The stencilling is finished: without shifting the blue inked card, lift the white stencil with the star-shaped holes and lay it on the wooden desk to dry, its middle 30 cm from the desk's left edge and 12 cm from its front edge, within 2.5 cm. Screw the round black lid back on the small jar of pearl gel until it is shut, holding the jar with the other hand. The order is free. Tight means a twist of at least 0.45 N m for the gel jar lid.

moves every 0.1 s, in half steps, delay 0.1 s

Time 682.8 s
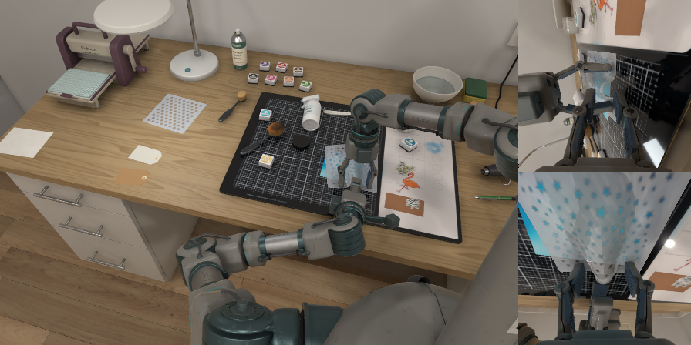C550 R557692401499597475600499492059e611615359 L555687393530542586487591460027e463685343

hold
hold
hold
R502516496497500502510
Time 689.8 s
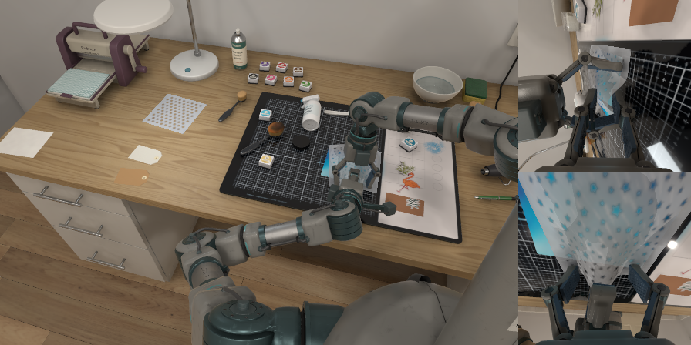C550 R556693401498597475600501492079e610616359 L555688401530542585486591460014e462683344

hold
hold
hold
R498506497500500503497
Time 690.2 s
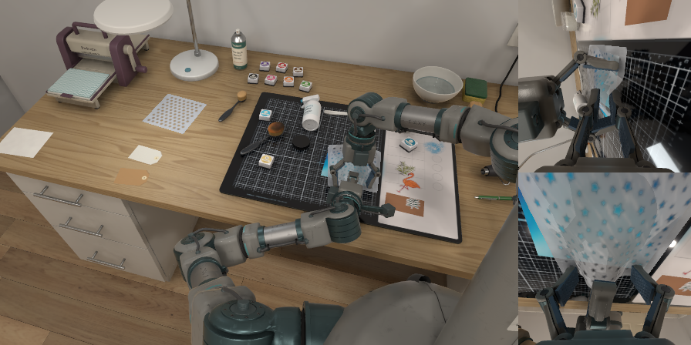C550 R555694401498597474600500492084e609617359 L555688401530542586486591460014e462683344

hold
hold
R496508495 L499502498
R494508495 L499506496498500501493
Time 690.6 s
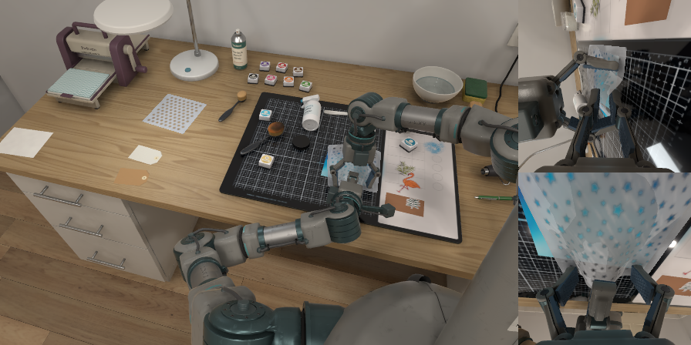C550 R555694401498597475600500492084e609617359 L555688401530542586486591460014e461683344

R495508496498500501510 L499506496498500501493
R495508496498500501504 L500506497500500500493
R496506498 L499500498
R496502498 L498494497500500500495
